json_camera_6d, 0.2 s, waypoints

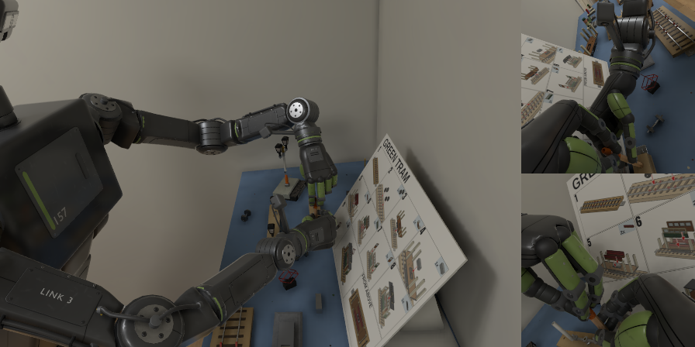R 142 110 895, 6 -13 99, 99 -12 -7, 2, tips 15 38 125, 23 55 125, 6 55 125, -10 42 56, -22 42 51. L 134 66 879, 14 86 49, -16 -47 87, 0, tips 15 -40 123, 23 -51 124, 6 -55 125, -10 -40 62, -21 -40 56. Base. Camera 635, -14 -86 -49
{"right": {"position": [0.142, 0.110, 0.895], "rotation": [-0.128, -0.984, -0.127, 0.990, -0.119, -0.074], "gripper": 0.002, "thumb": [0.015, 0.038, 0.125], "index": [0.023, 0.055, 0.125], "middle": [0.006, 0.055, 0.125], "ring": [-0.010, 0.042, 0.056], "little": [-0.022, 0.042, 0.051]}, "left": {"position": [0.134, 0.066, 0.879], "rotation": [-0.978, 0.199, -0.067, -0.156, -0.472, 0.868], "gripper": 0.000, "thumb": [0.015, -0.040, 0.123], "index": [0.023, -0.051, 0.124], "middle": [0.006, -0.055, 0.125], "ring": [-0.010, -0.040, 0.062], "little": [-0.021, -0.040, 0.056]}, "base": [0.000, 0.000, 0.000]}

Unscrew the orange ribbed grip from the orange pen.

{"right": {"position": [0.142, 0.109, 0.896], "rotation": [-0.127, -0.984, -0.127, 0.990, -0.118, -0.073], "gripper": 0.000, "thumb": [0.017, 0.056, 0.118], "index": [0.022, 0.047, 0.122], "middle": [0.006, 0.046, 0.121], "ring": [-0.011, 0.042, 0.056], "little": [-0.021, 0.041, 0.052]}, "left": {"position": [0.134, 0.067, 0.879], "rotation": [-0.904, 0.313, -0.291, -0.404, -0.403, 0.821], "gripper": 0.000, "thumb": [0.017, -0.053, 0.119], "index": [0.022, -0.046, 0.123], "middle": [0.006, -0.047, 0.121], "ring": [-0.010, -0.040, 0.059], "little": [-0.021, -0.040, 0.055]}, "base": [0.000, 0.000, 0.000]}
